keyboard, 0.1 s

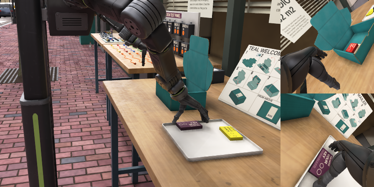R 190 410 1012, 0 100 0, 97 0 24, 81, tips 13 -21 97, 18 96 100, 3 97 101, -11 98 98, -24 95 81. L 67 285 1517, 26 97 -5, -95 26 18, 81, tips 13 10 103, 18 -88 105, 3 -90 105, -11 -90 102, -24 -88 86. Base. Camera 1236, 0 29 96, 100 -1 0

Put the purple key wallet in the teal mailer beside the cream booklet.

R> f1 thumb 0 5 2 index 0 -2 0 middle 0 -1 1 L> x1
